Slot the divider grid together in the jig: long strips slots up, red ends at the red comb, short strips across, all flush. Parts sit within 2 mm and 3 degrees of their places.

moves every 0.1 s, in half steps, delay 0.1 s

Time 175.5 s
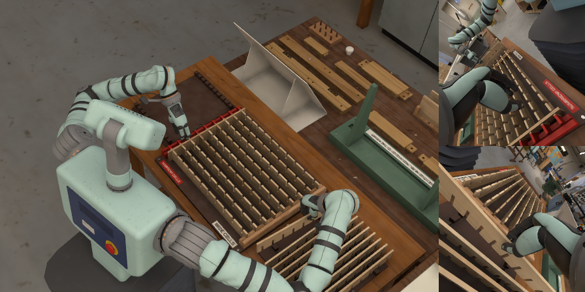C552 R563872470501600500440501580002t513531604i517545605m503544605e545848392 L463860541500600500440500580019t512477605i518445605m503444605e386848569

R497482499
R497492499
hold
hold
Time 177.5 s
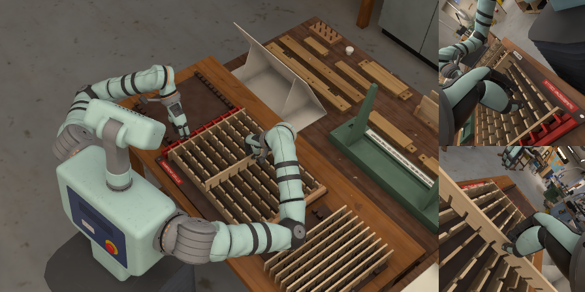C552 R520869528495600499435498576002t513531604i517545605m503544605e545852442 L463860541500600500440500580019t512477605i518445605m503444605e386848569

R433496585e454500589
R433496583503498501500e450492586
R433494583503498501500e445486583
R433496583503498501500 L499500496
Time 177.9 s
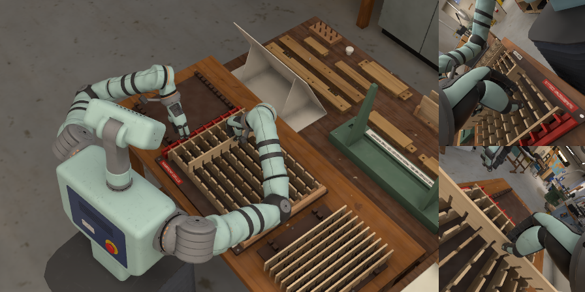C552 R506869547494600499433497574002t513531604i517545605m503544605e536851461 L463860541500600500440500580019t512477605i518445605m503444605e386848569

R437498578503498501500 L499506496
R450504561503498501500 L499514498
R467510540 L499518498
R485512518 L501516496
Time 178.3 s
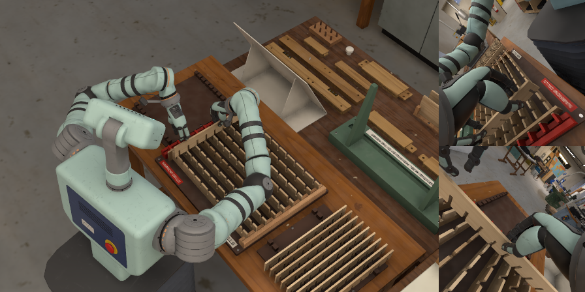C552 R493870562493600499431496573002t513531604i517545605m503544605e523846477 L462863541500600500440500580019t512477605i518445605m503444605e386849569

R497510503 L501512496
R501506497i500494498m501495497
hold
hold
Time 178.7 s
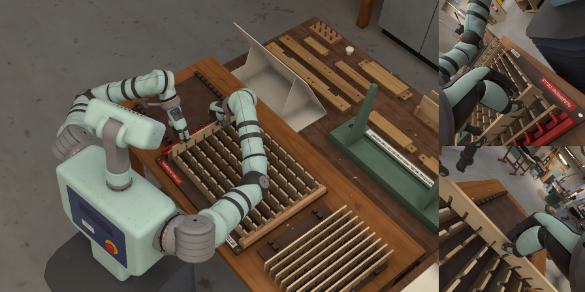C552 R492872564493600500432496573002t513531604i517545605m503544605e521847479 L462865541500600500440500580019t512477605i518445605m503444605e385851568

R499496496
hold
hold
R503496495 L503498495
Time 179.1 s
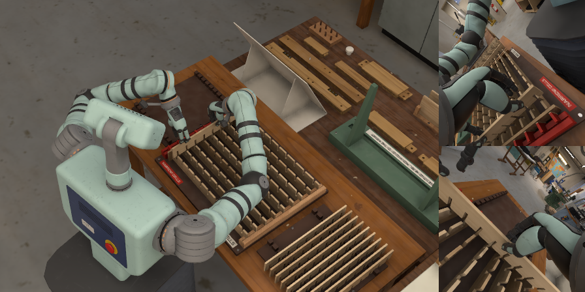C552 R492872564493600500432496573002t513531604i518545605m504544605e521847478 L462865541500600500440500580019t512477605i518445605m503444605e385851568

R502496493 L504496494
L503496495
hold
hold
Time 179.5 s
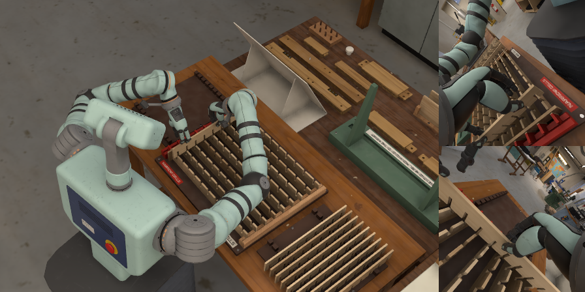C552 R493872564493600500432496573002t513531604i518545605m504544605e521847478 L463865541500600500440500580019t512477605i518445605m503444605e385851568

R501496497500502500500 L499516496501502502500
R501496497500504500500 L499534496
R501500497498504501500 L499532496
R501504497498504501500 L501518497
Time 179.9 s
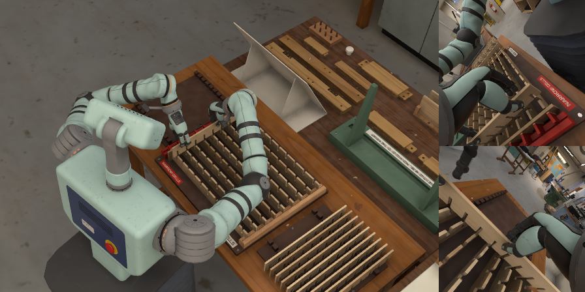C552 R493872564493600500433496574002t513531604i518545605m504544605e521847478 L463869541500600500440500580019t512477605i518445605m503444605e385853567

R499514498 L501512497
R499522496 L501510496e503516491
R501520496 L499520496e501522489
R499516496 L499528498t500496500i500501500m500502500e498524488
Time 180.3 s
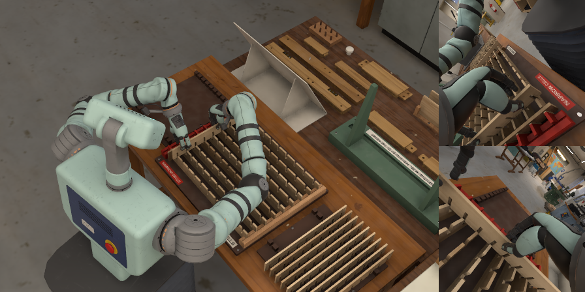C552 R493876564493600499434496575002t513531604i518545605m504544605e520849478 L463874540500600500440500580019t512477605i518445605m503444605e385857565

L499522498t500494500i500504500m500505500
L499508498
L501500496t500494500i500504500m500505500
R501496496 L501498496t500495500i500504500m500505500
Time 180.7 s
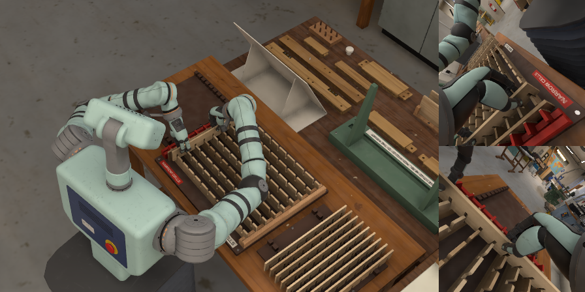C552 R493878564493600499434496575002t513531604i518545605m504544605e520850477 L463878541500600500440500580010t512471605i518448605m503449605e384860563

Lt500495500i500504500m500505500
Lt500496500i500504500m500505500
Lt500500499i500504500m500500499
Lt500496499i500501500m500501499
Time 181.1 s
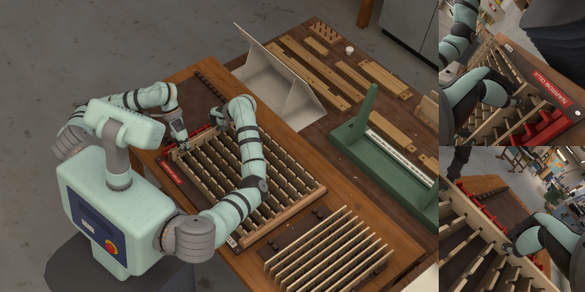C552 R493878564493600499434496575002t513531604i518545605m504544605e520850477 L463879541500600500440500580003t512468605i518452605m503453606e384860563

Lt501492497i499502499m501503499
Lt501487496i499504498m501504499
Lt501486495i499506497m501505498
Lt501487496m500505498
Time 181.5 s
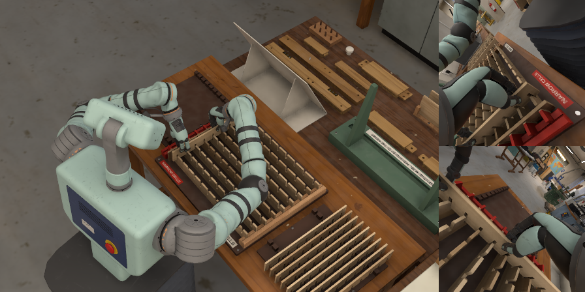C552 R493878564493600499434496575002t513531604i518545605m504544605e520850477 L463879541500600500440500580002t512467605i518452605m504452606e384860563

hold
Lt501488496
hold
R499498498499500498500 L499498498499500498500
R499500498499500496500 L499500498497500499500
R499502498497500497500 L499502498497500499500
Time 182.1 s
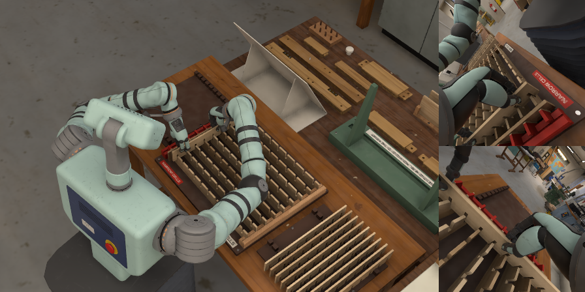C552 R493879564494600498434497575002t513531604i518545605m504544605e520850477 L463879541500600500440501580001t512466605i517452605m503452606e384861563

R499502498497502497500 L499504498497500497500
R499506498 L499508498
R501510496500500500500 L499512498
R501516496 L499516498
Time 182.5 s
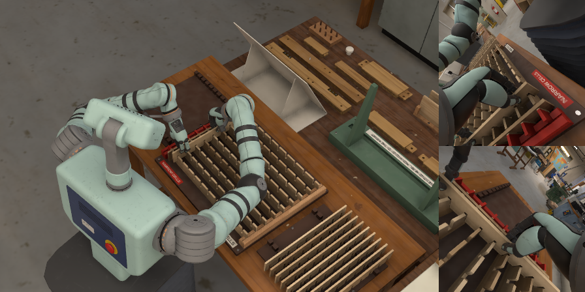C552 R493880564496600497435500576002t513531604i518545605m504544605e519850478 L463880541502600498440503580001t512466605i517452605m503452606e383862562

R501520496 L499520496
R501522496 L501522496
R501520497 L501522497
R499512498 L499512498
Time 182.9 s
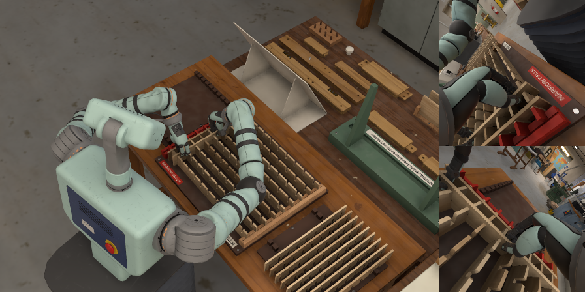C552 R493886564495600497435500576002t513531604i518545605m504544605e518852477 L463886541502600497440503580001t512466605i517452605m503452606e382865560

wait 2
R499500496t501507498i500495498m500497498 L499500498t501491497i500505499m500504498
Rt500502499i500498499m500499499 Lt500497499i500502499m500502499
R499502498t500499500i500501500m500501500 Lt500501500i500499500m500499500
R499500498t500499500i500501500 Lt500501500m500499500
R499492496t500498500i500502500m500503500 L499490498t500502500i500498500m500498500
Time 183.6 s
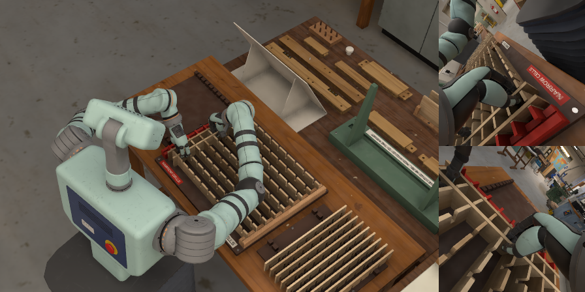C552 R493887564495600497434499576003t513529604i518546605m504544604e518853477 L463887541502600498440503580003t512467605i517452605m503452606e382866559

R499480496t500498500i500503500m500504500 L501478497t500499500i500500499m501500500
R502462493t500497500m500504500 L503458495t500503500i500497500m500497500
R510454484t500499500 L503442491t501509500i500492501m500493500e517470520
R524460465i500503500m500504501 L509426482503500501500m500494500e529462524
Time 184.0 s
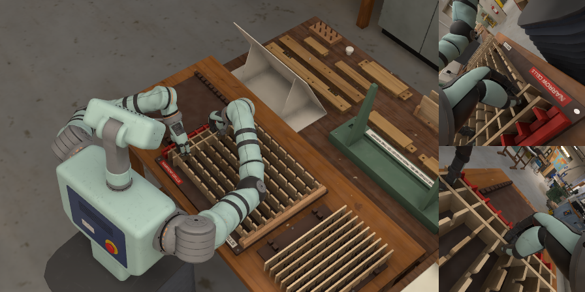C552 R493884564495600497434499576008t513527604i518548605m504547604e519852477 L463884541502600498440503580006t512469605i517451604m504450606e382863561

R539472445t500501500 L517418475i500496500
R552484428500502500500 L520422472503500503500i500501500
R561492417 L519432475i500501500
R565496411500502500500 L513454481m500500499
